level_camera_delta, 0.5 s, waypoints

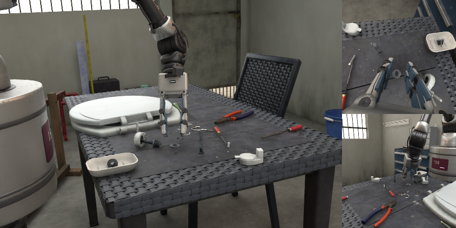R -7 299 922, -3 86 -50, -100 0 6, 38. Camera 356, -1 27 96, 100 5 0

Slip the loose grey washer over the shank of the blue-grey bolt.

R500529500500500500498
